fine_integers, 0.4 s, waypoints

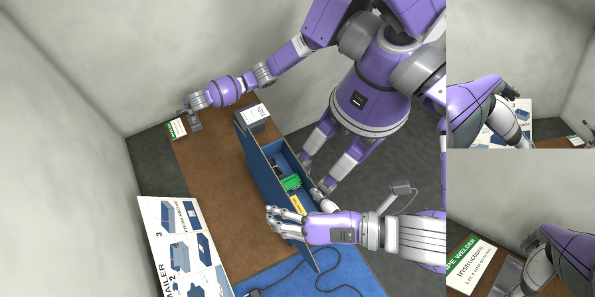R 454 -504 78, 13 -3 -99, -26 -97 -1, 85, tips 15 -3 124, 21 96 126, 4 97 126, -12 97 122. L 496 131 475, -2 -77 -64, -95 21 -22, 96, tips 15 12 123, 21 -106 124, 4 -106 125, -13 -107 122. Base. Camera 655 186 1020, -20 -42 -89, -80 60 -10
45361,-50363,7791,30986,-4096,2123,8454,1478,-299,12443,2067,9633,12580,396,9677,12576,-1234,9732,12173,49564,13120,47542,14390,-19944,9116,9600,1502,1198,12309,2112,-10565,12424,396,-10618,12530,-1255,-10691,12154,0,0,0

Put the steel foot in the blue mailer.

45775,-50318,1887,30951,-3951,2178,8427,1490,-222,12442,2062,9600,12577,400,9695,12575,-1231,9751,12171,49572,13116,47526,14389,-19941,9114,9600,1500,1195,12309,2112,-10563,12425,395,-10616,12531,-1257,-10692,12153,-12,27,0
